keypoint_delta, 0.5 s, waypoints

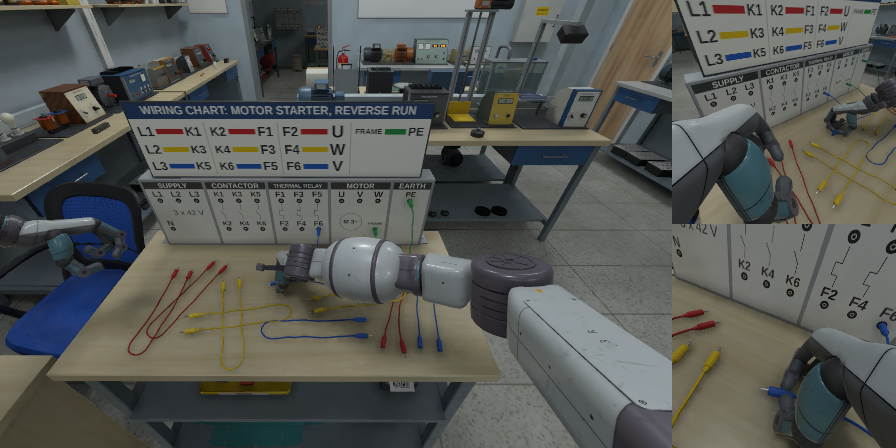R -185 721 609, -31 95 -3, -10 0 99, 0, tips 24 43 132, 29 68 135, 9 54 85. L -543 498 481, 47 87 -16, -34 1 -94, 13, tips 24 -35 133, 26 -82 136, 8 -54 93. Base. Head 0 38. Camera 1520, 0 62 79, 100 0 0

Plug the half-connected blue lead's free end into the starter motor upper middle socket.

R517459503500501502501501502t502510496i500492496m500501493 L500500500501501505498501496t500500500i500500500m500500500 B500500500
